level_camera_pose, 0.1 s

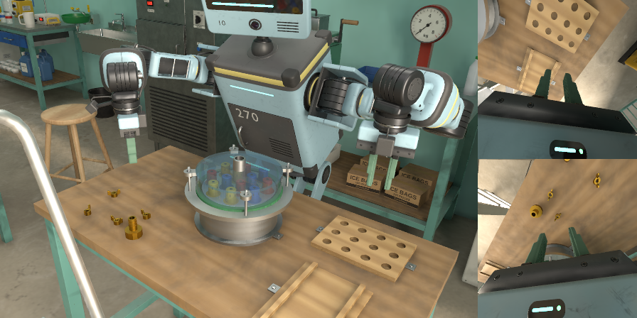R -275 471 998, 1 100 0, -28 0 96, 44. L 301 420 773, -1 100 0, 91 1 -41, 25. Base. Camera 1522, 1 43 90, 100 -1 0
R431618499501600500472500596044 L575605443499600500591501459025 B500500500

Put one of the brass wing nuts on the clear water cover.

R419624501501600500472500596044 L576607443499600500595501468025
